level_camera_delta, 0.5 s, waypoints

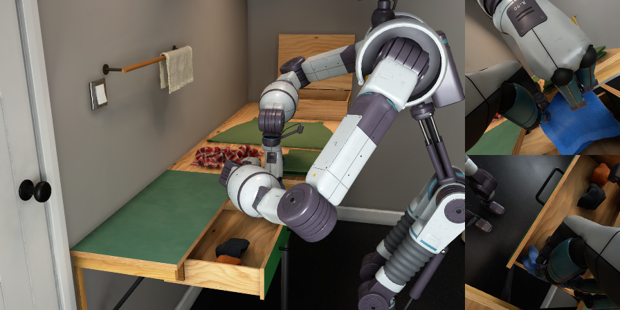R 158 680 1746, 16 81 56, -23 59 -78, 1, tips 20 44 153, 29 65 154, 6 65 154. L 74 685 1769, 16 81 56, -22 59 -78, 0, tips 22 -44 153, 31 -66 156, 6 -63 155. Base. Camera 1491, -1 31 95, 100 2 0

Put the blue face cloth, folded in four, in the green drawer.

R476551428493499502499t503523492i500488495m501493497 L476549426491500502500t501476491i498516493m500507497 B500500500
